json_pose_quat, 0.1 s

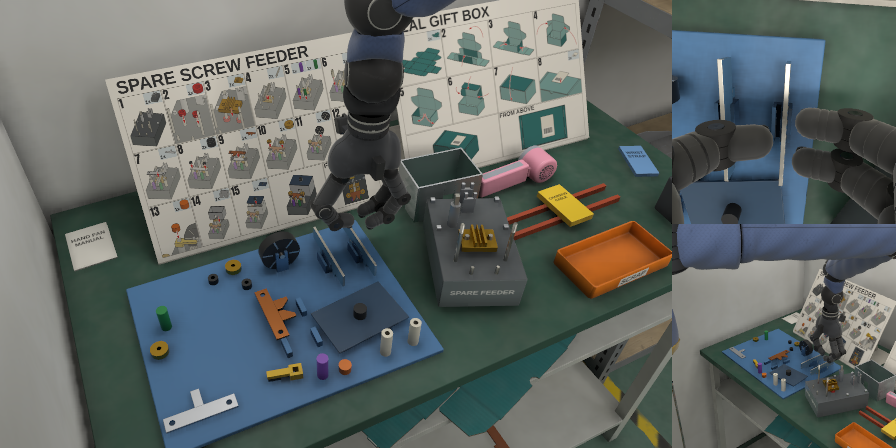R 748 -318 70, 2 6 -100, -35 -94 -6, 14, tips 0 -19 158, 15 17 160, -15 17 160. Base. Camera 268 198 734, 52 -51 -69, -69 -72 0
{"arm": {"position": [0.748, -0.318, 0.070], "rotation": [0.030, -0.984, 0.177, -0.004], "gripper": 0.014, "thumb": [0.000, -0.019, 0.158], "index": [0.015, 0.017, 0.160], "middle": [-0.015, 0.017, 0.160]}, "base": [0.000, 0.000, 0.000]}

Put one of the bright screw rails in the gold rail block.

{"arm": {"position": [0.748, -0.317, 0.064], "gripper": 0.015, "index": [0.015, 0.018, 0.160], "middle": [-0.015, 0.018, 0.160]}}
